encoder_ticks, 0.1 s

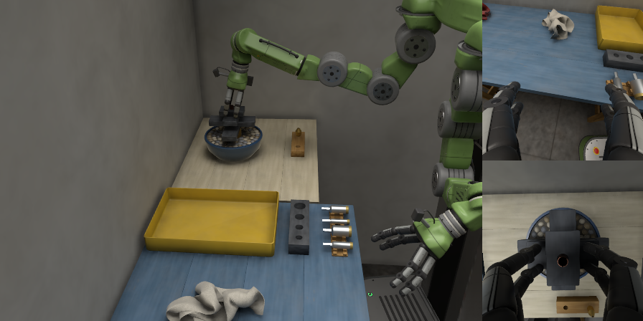R joints 17 28 67 18 45 -125 128, 650 -367 179, 21 -4 -98, -19 -98 0, 64, tips 18 -40 146, 18 40 146, -18 44 147, -18 -41 147. L joints 75 -38 39 120 94 -126 76, 329 397 101, 76 -4 -65, -4 -100 1, 126, tips 18 74 147, 18 -74 147, -18 -74 147, -18 74 147. Torso joints 672. Base. Camera 696 1179 856, -4 -86 -50, -100 7 -4
2244,2369,2811,2247,2564,626,3502,64,18,-40,146,18,40,146,-18,44,147,-18,-41,147,2901,1613,2497,3408,3116,616,2916,126,18,74,147,18,-74,147,-18,-74,147,-18,74,147,672,0,0,2048

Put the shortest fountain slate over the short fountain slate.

2244,2373,2805,2247,2563,630,3499,65,18,-40,146,18,41,146,-18,42,147,-18,-41,147,2900,1613,2497,3408,3115,617,2916,126,18,74,147,18,-74,147,-18,-74,147,-18,74,147,672,0,0,2048
